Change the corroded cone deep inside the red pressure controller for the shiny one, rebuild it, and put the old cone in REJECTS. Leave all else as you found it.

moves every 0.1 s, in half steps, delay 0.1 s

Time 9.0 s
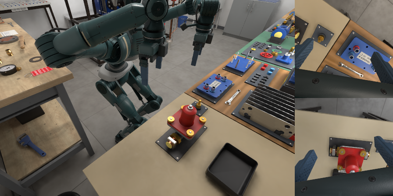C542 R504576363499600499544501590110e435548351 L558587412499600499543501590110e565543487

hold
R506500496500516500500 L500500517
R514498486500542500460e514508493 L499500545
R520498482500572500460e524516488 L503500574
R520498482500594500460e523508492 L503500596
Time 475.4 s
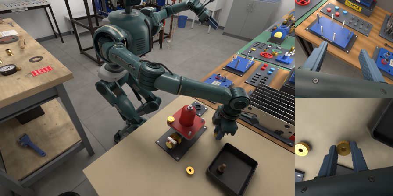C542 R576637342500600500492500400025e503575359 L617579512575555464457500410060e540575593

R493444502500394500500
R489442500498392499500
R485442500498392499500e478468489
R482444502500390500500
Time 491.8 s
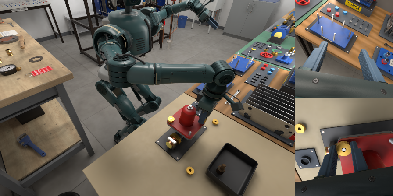C542 R555616345500600500427500431026e480563348 L617579512575555464457500410060e540575593

R500500500502626501500
R500502500500626500500
R500502500500626500500
R500502500502624501500e499490502
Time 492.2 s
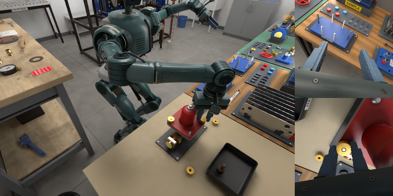C542 R555616345500600500401500515026e480562348 L617579512575555464457500410060e540575593

R500502500502626501500
R500502500502626501500
R500502500502618501500
R500502500502576501500
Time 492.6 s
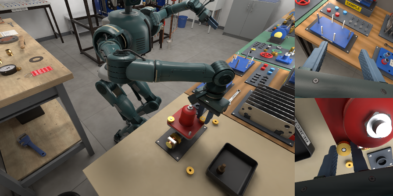C542 R555616345500600500450500587026e480560349 L617579512575555464457500410060e540575593

hold
hold
hold
R500500500502500501510
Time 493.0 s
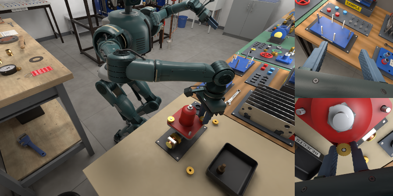C542 R555616345500600500481500598026e480560349 L617579512575555464457500410060e540575593

R500500500500500500508
hold
hold
R500500500502474501500
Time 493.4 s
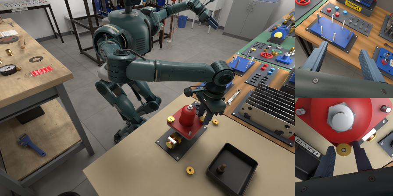C542 R555616345500600499481500598034e480560349 L617579512575555464457500410060e540575593

R500500500500426500500
R500500500500388500500
R500500500500378500500e500502500
R500502500498376499500
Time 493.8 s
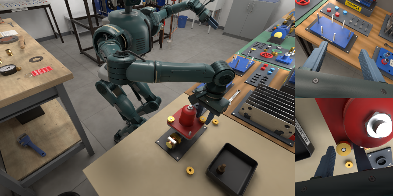C542 R555616345500600500431500573034e480561348 L617579512575555464457500410060e540575593

R500500500498374499500
R498500499498374499500
R500500500500374500500
R500500500500374500500e500502500
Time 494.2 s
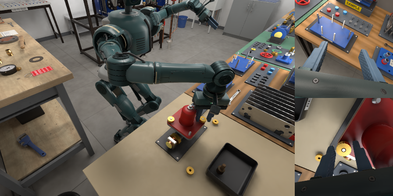C542 R555616345500600500400500492034e480562348 L617579512575555464457500410060e540575593

R502500501498374499500
R502498501498376499500
R500500500500376500500
R500500500500376500500
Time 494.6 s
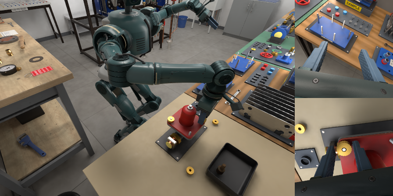C542 R555616345500600500444500417034e480563348 L617579512575555464457500410060e540575593

R500500500500374500500e500502500
R500502500498374499500
R500500500498374499500
R498500499500376500500
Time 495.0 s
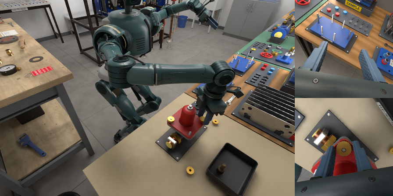C542 R555617345500600500530500405034e480564348 L617579512575555464457500410060e540575593

R500500500500374500500
R500500500500374500500e500500500
R500500500500374500500
R500500500500374500500
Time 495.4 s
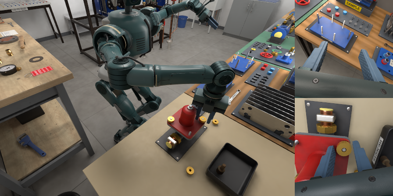C542 R555616345500600500594500465034e480565348 L617579512575555464457500410060e540575593

R500502500498374499500
R500500500498402499466
R500498500500450500500
hold
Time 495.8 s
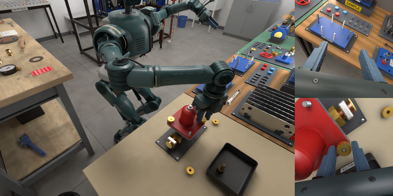C542 R555617345500600500591500541026e480566348 L617579512575555464457500410060e540575593

R500500500
R500500500500526500500
R500500500500574500500e497490501
R500500500500612500500
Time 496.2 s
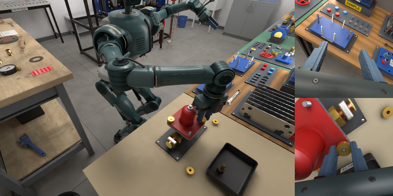C542 R555617345500600500596500529025e480566348 L617579512575555464457500410060e540575593

R500500500502624501500
R500500500502624501500
R500500500502624501500
R500500500500626500500
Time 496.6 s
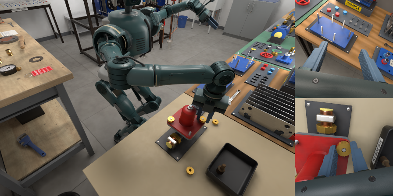C542 R555617345500600500583500445025e480565348 L617579512575555464457500410060e540575593

R500500500502626501500e499488502
R500500500502626501500
R500500500502626501500
R500500500502626501500
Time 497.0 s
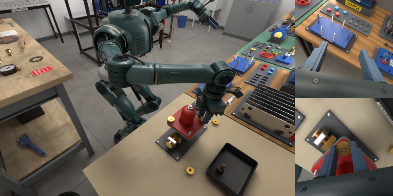C542 R555617345500600500509500400025e480563348 L617579512575555464457500410060e540575593

R500500500502626501500
R500500500502626501500
R500500500502626501500
R500500500503626499500e502492501
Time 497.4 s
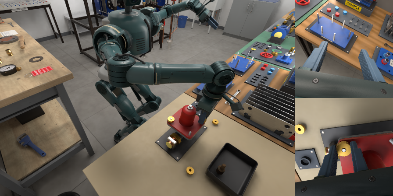C542 R555617345500600499427499432025e480563348 L617579512575555464457500410060e540575593

R500500500503624499500
R500500500503626499500
R500500500503624499500
R500500500502624501500
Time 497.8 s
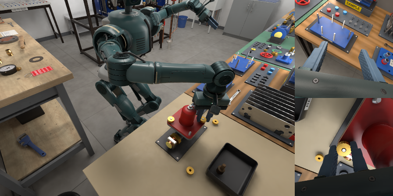C542 R555617345500600500401500515025e480562348 L617579512575555464457500410060e540575593

R500500500500626500500e499490502
R500500500500626500500
R500500500502626501500
R500500500502598501500
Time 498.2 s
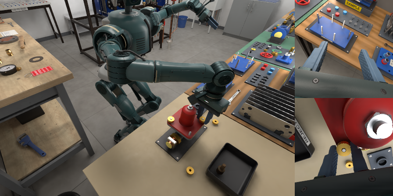C542 R555617345500600500449500586025e480561348 L617579512575555464457500410060e540575593

R500500500502552501500
hold
hold
hold
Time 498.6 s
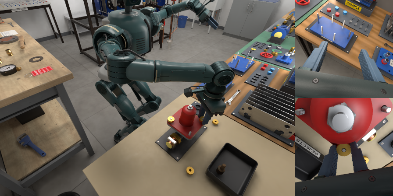C542 R555617345500600500481500598025e480560349 L617579512575555464457500410060e540575593

R500500500500500500510
R500500500500500500508
hold
hold
R500500500502474501500
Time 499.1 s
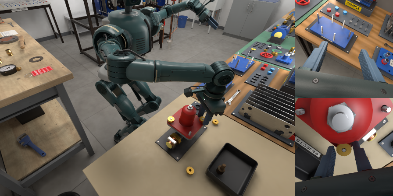C542 R555617345500600499482501598033e480560348 L617579512575555464457500410060e540575593

R500500500500426500500
R500500500500392500500e500500500
R499500502498378499500
R500500500498378499500
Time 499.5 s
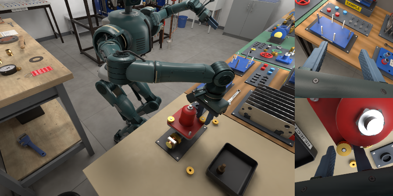C542 R555617345500600500441500581033e480561348 L617579512575555464457500410060e540575593

R500502500500378500500
R500500500500376500500
R500498500498376499500
R500500500498378499500
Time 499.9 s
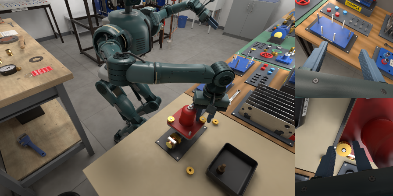C542 R555617345500600500400500506033e480562348 L617579512575555464457500410060e540575593

R500500500498378499500e500500500
R500500500500378500500
R500500500500376500500
R500500500498376499500
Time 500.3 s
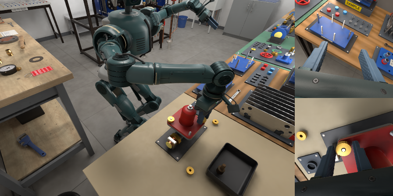C542 R555617345500600500431500428033e480563348 L617579512575555464457500410060e540575593

R500500500498376499500
R500500500500378500500e500500500
R500502500500376500500
R500500500500376500500
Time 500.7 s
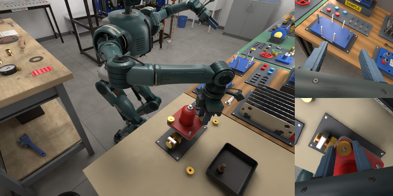C542 R555617345500600500512500401033e480564348 L617579512575555464457500410060e540575593

R500500500498378499500
R500498500498378499500
R500500500500378500500
R500502500500376500500e500502500
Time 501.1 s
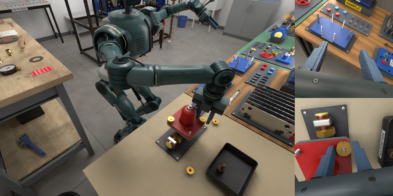C542 R555617345500600500584500446033e480565348 L617579512575555464457500410060e540575593

R500500500500376500500
R500498500498378499500
R500500500500378500500
R500502500500404500467
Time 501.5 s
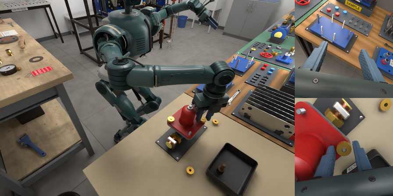C542 R555617345500600500595500531033e480566348 L617579512575555464457500410060e540575593

R500500500500450500500
hold
hold
hold
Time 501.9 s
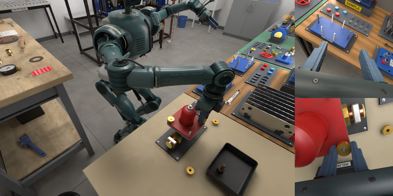C542 R555617345500600500573500569025e480567347 L617579512575555464457500410060e540575593

R500500500
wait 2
R500500500500550500500e502492501
R500500500500598500500
R500500500500620500500
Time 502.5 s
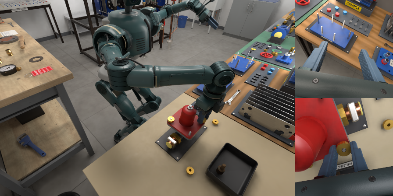C542 R555617345500600500587500550025e480566348 L617579512575555464457500410060e540575593

R500500500502622501500
R500500500502622501500
R500500500502624501500e497492501
R500500500500622500500
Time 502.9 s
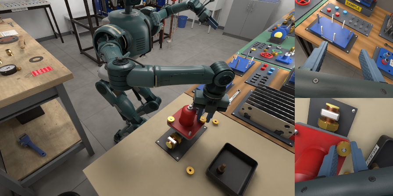C542 R555617345500600500594500466025e480566348 L617579512575555464457500410060e540575593

R500500500500622500500
R500500500502622501500
R500500500502622501500
R500500500502624501500e499490502
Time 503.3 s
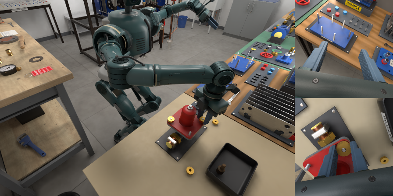C542 R555617345500600500534500406025e480565348 L617579512575555464457500410060e540575593

R500500500502624501500
R500500500502622501500
R500500500502622501500
R500500500502622501500
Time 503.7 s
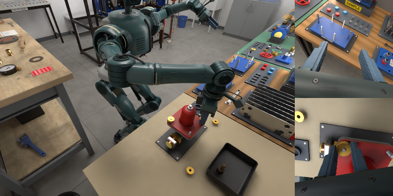C542 R555617345500600499449499414025e480563348 L617579512575555464457500410060e540575593

R499500502503624499500
R499500502503622499500e496492500
R499500502503622499500
R500500500503624499500
